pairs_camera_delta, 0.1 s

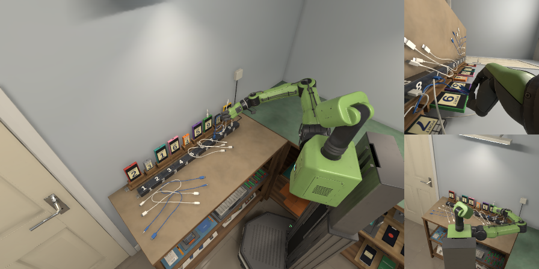R 122 -109 1305, -78 16 61, -44 55 -71, 0, tips 17 38 106, 20 52 108, 6 44 71, -10 40 63. Base. Camera 1041, -3 -70 -72

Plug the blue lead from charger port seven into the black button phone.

position x=-15 y=-23 z=+1 rotation rx=+8.5 ry=+0.9 rz=+11.4 thumb thumb_x=+1 thumb_y=+3 thumb_z=-2 index index_x=+0 index_y=-5 index_z=-2 middle middle_x=+0 middle_y=+0 middle_z=+0 ring ring_x=+0 ring_y=+1 ring_z=+1 | base forward=+0 left=+0 turn_left=+0.0
